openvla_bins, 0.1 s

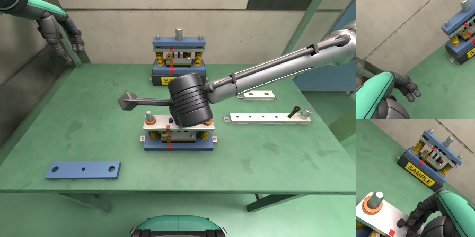R 1 -2 438, -2 57 82, 1 -82 57, 7, tips 15 34 124, 24 54 125, 6 58 125, -10 43 56, -22 42 51. L -282 -176 397, 0 62 78, 0 78 -62, 44, tips 15 -17 124, 24 -76 125, 6 -76 125, -10 -40 66, -21 -39 60. Base. Head 0 44. Camera 465, 0 -62 -78

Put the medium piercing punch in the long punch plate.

128 128 128 128 128 128 0 127 124 129 129 130 129 128 131 129 128 128 128 128 128 128 128 128 128 128 128 128 116 128 128 128 128 128 128 128 128 128 128 128 128 128 128 128 128 128 128 128 128
